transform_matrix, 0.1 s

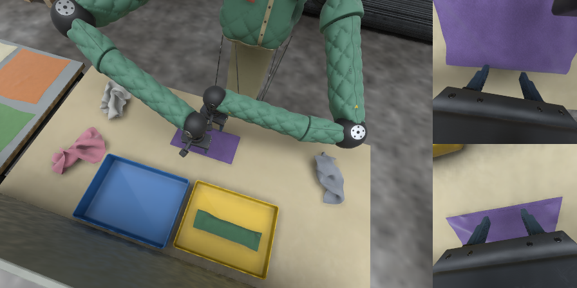R 698 -67 49, 0 0 -100, 3 -100 0, 67. L 569 -37 50, -1 0 -100, -16 -99 0, 66. Base. Camera 988 84 847, -39 -9 -92, -31 95 4
right matrix: 0.999 0.033 0.003 0.698 0.033 -0.999 0.001 -0.067 0.003 -0.001 -1.000 0.049; gripper: 0.067
left matrix: 0.988 -0.156 -0.006 0.569 -0.156 -0.988 0.001 -0.037 -0.006 0.000 -1.000 0.050; gripper: 0.066
base: 0.000 0.000 0.000

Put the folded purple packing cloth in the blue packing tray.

right matrix: 1.000 0.007 0.002 0.697 0.007 -1.000 0.002 -0.059 0.002 -0.002 -1.000 0.048
left matrix: 0.998 -0.070 0.000 0.568 -0.070 -0.998 0.006 -0.047 -0.001 -0.006 -1.000 0.048; gripper: 0.069
